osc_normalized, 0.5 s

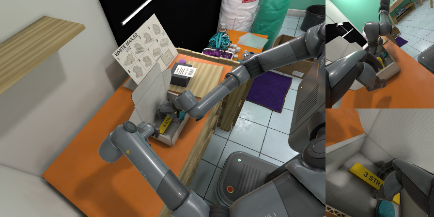R 592 79 879, 0 -1 -100, 100 -2 0, 49, tips 17 15 123, 27 80 124, 6 79 124, -15 78 121. L 557 261 999, 1 -11 -99, 3 99 -11, 32, tips 17 -22 123, 26 -71 124, 6 -71 124, -15 -71 121. Camera 290 452 1641, 38 -44 -81, -86 -48 -14

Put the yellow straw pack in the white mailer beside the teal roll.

[0.001, -0.001, 0.397, 0.000, 0.000, 0.000, 0.01, -0.002, -0.044, 0.002, -0.004, -0.003, 0.000, 0.000, 0.006, 0.000, 0.000, 0.000, 0.000, 0.000, 0.000, 0.000, 0.000, 0.000, 0.000, 0.33, 0.000, 0.000, 0.000, 0.000, 0.000, 0.000, 0.000, 0.000, 0.000, 0.000, 0.000, 0.000]
